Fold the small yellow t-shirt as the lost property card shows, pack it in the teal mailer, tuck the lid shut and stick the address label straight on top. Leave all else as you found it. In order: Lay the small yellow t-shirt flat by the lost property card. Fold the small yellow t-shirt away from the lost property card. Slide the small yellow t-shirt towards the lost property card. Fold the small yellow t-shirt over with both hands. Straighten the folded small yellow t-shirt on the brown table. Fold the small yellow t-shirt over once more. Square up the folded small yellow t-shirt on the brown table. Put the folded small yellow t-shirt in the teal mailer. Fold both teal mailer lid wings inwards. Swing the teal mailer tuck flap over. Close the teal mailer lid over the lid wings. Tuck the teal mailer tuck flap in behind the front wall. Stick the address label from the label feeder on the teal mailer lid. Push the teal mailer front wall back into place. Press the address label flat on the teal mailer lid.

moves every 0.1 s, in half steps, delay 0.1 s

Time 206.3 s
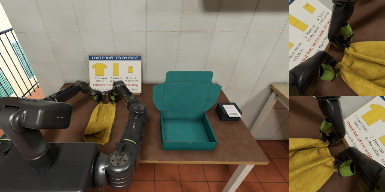C537 R442689481503600496441505581000t516547620i522557624m504555623r488554622l472556609e492639398 L415690482497600496439495421000t515456622i520442625m505446624r487448622l472445609e364636399

Rt505531481i499477490r500499500 Lt506465478i498524488m501509495r500501500
Rt505531480m501491496 L499504494i498525488
R502502496r500499500
Rt505531480i499476489r500499500l501499500 Lr500501500
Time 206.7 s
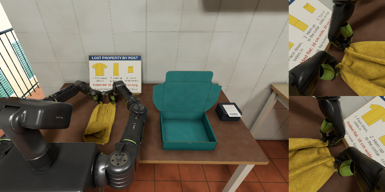C537 R442689481503600496441505581000t516548621i521557625m504554624r488553622l472554609e492639398 L415690482497600496439495421000t516454622i521442625m505447623r487449622l472447609e364636399

Lt506466478i499526488
Rt506532480m501490496r500499500
R502504498t506532479l500499500 Ll500501500
Rm501490495 Lm500509496
hold
R502502498r500499500
R502494496 L498496496
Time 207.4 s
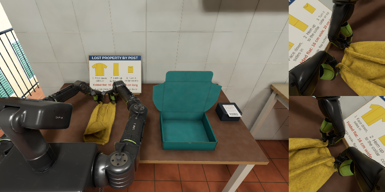C537 R442689481503600496441505581000t515548621i520557625m504554624r488551622l473553609e492639398 L415690481497600496439495421000t515454622i521442626m505448623r487450622l472448609e363636399

R501486494502498500500i499475488 L497484492500498502500
R503472490 L497470490502498500500
R502460486504500502500 L496458486
R502452484504500502500 L496452482504500498500r500501500
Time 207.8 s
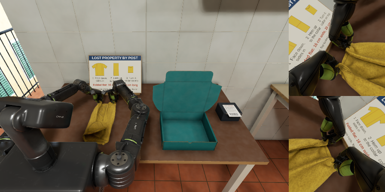C537 R443686480503600497441504580000t516548621i521557625m505554624r488550622l473553609e495638398 L414686481497600497439496421000t515454622i521442626m505448623r487450622l472448609e361635399

R502450482504500504500 L498452480504500498500
R502452480 L498452480504500498500
R502454478502500504500 L498454478504500498500
R501454474504500504500 L497456474504500496500
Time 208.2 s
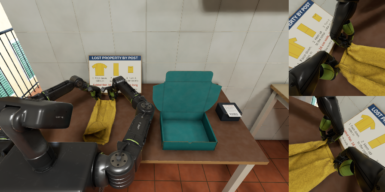C537 R443676476501600500441501581000t516548621i521557625m505554624r488550622l473553609e501635397 L414676477499600500439499421000t515454622i521442626m505448623r487450622l472448609e354630398

R503458470506500503500 L497460470506500495500e462480488
R503464470506500503500e531486490 L497462470506502495500
R503468472504500504500e529486489 L497468472504502496500
R502474478504498504500e521490492 L498474478504500496500
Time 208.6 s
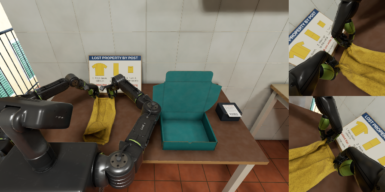C537 R443668471498600504441496581000t516548621i521557625m505554624r488550622l473553609e509632394 L413668472502600504439504421000t515454622i521442626m505448623r487450622l472448609e346626396

R500486482 L498486482
R499490490500500502500 L499490488
R500494496 L499496494
R500498498
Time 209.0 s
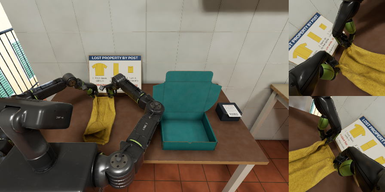C537 R444665468497600505441494580000t516548621i521557625m505554624r488550622l473553609e512631393 L413665469503600505439506421000t515453622i521442626m505448623r487450622l472448609e342624394

hold
hold
hold
R501490490502500502500 L499488490502500498500
R500480478504500504500 L498480478504500498500
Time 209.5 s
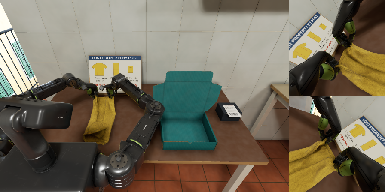C537 R444665468496600505441494580000t516548621i521557625m505554624r488550622l473553609e512631393 L413665469504600505439506421000t515453622i521442626m505448623r487450622l472448609e342624394

R500472466507500505500 L496470464508500495500
R501468456507500505500 L497468454508502495500
R502470449509500505500 L496472448507502493500
R502476449509500505500 L496478448507500493500
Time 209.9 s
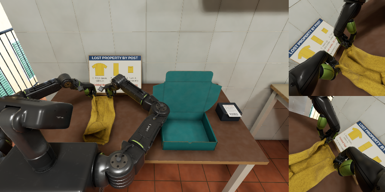C537 R444660461493599510441488580000t516548621i521557625m505554624r488550622l473553609e518630390 L413659461507599510439512422000t515453622i521442626m505448623r487450622l472448609e336623391

R501486458507500505500 L497484458506500495500
R501492472 L499490472504500498500
R500496486500500502500 L498496486
hold
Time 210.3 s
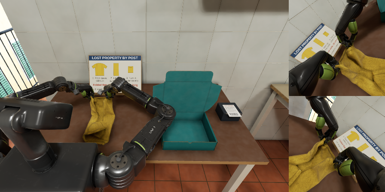C537 R444657453490598514442482579000t516548621i521557625m505554624r488550622l473553609e525630386 L412657454510598514440517422000t515453622i521442626m505448623r487450622l472448609e329622388

L500498498
hold
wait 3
L502498500
hold
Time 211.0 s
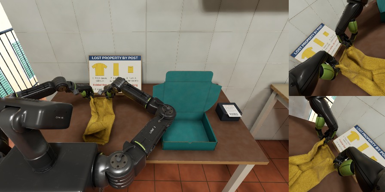C537 R444657453490598514442483579000t516548621i521557625m505554624r488550622l473553609e525630386 L412657454510599514440517422000t515453622i521442626m505448623r487450622l472448609e329622387

L500498498
hold
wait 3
B493500500
B479500498
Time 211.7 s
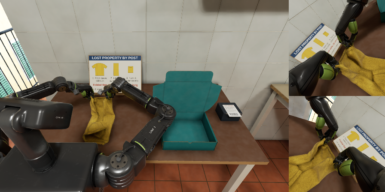C537 R444657453490598514442483579000t516548621i521557625m505554624r488550622l473553609e525630386 L412657454510599514440517422000t515453622i521442626m505448623r487450622l472448609e329622388

B463500497
B452501496
B448501496
B453500497
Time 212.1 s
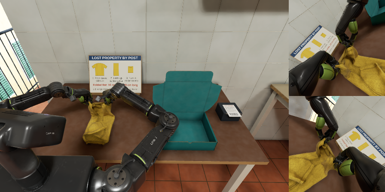C537 R445657436490598514443482580000t516548621i521557625m505554624r488550622l473553609e526630371 L413656437510598514439517423000t515453622i521442626m505448623r487450622l472448609e329622374

B464500498
B481500498
hold
R499504508
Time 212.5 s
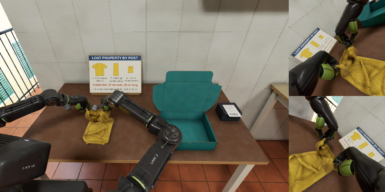C537 R446656422490598515443482580000t516548621i521557625m505554624r488550622l473553609e525630355 L414656423511598514438518423000t515453622i521442626m505448623r487450622l472448609e330623360

hold
hold
hold
hold
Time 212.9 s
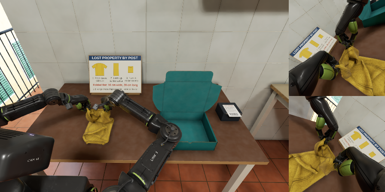C537 R446657424490598514443483580000t516548621i521557625m505554624r488550622l473553609e526630355 L414657425511599513438517423000t515453622i521442626m505448623r487450622l472448609e330622360

hold
hold
hold
hold
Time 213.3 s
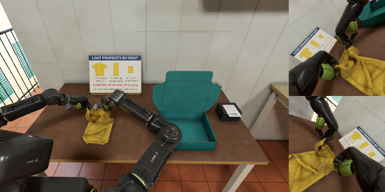C537 R446657424490598514443483580000t516548621i521557625m505554624r488550622l473553609e526630355 L414657425510599514438517423000t515453622i521442626m505448623r487450622l472448609e330622360

hold
R499500490504500504500 L497500488504498498500
R498504480509502505500 L494504479509498493500
R496510468515502508500 L490512467513496489500
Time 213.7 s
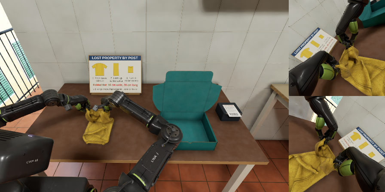C537 R445657423489598515443481580000t516548621i521557625m505554624r488550622l473553609e526631355 L414657424511598515439518423000t515453622i521442626m505448623r487450622l472448609e329623359

R494514460517502512500 L487516459517494486500
R495518458520502514500 L489520457519494486500
R496520460520502514500 L493520458519494486500
R498524462517504512500 L496524460517494488500
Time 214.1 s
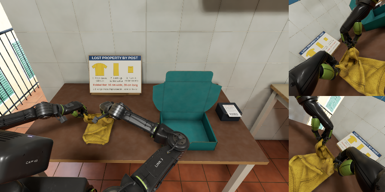C537 R444660416482594527447467578000t516548621i521557625m505554624r488550622l473553609e533637349 L412660417519594527444533424000t515453621i521442626m505448623r487450622l472448609e320628354

R500526464515506510500 L496528462515496488500
R500530466515506510500 L498530466515496490500
R500530468515504508500 L498530468513494490500
R501524474511502507500 L499524474511496493500i498527487
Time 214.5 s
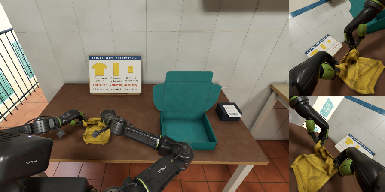C537 R444667408474588541454452574000t516548621i521557625m505554624r488550622l473553609e538646343 L412667409527588540451548427000t515453621i521441626m505448623r487450622l472448609e314638348

R502516482507502505500 L500518482508498495500
R499508490
R500502496
hold
